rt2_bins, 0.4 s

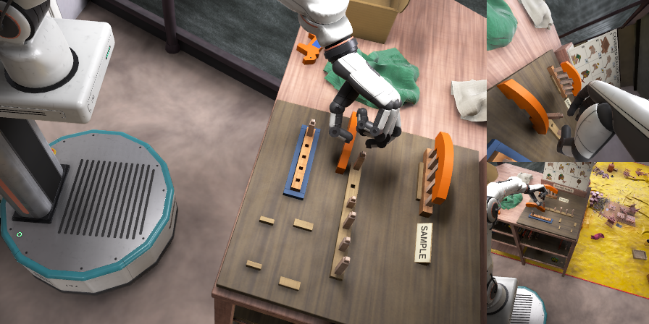R 800 -195 108, -9 -57 -82, 96 -26 8, 13, tips 24 43 155, 25 91 156, 9 62 105, -14 57 94, -31 56 84. Base. Camera 554 -720 838, 1 54 -84, 100 6 5

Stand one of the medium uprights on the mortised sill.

0 140 119 122 127 131 130 231 128 128 128 128 128 128 128 128 128 128 128 128 129 127 128 128 128 128
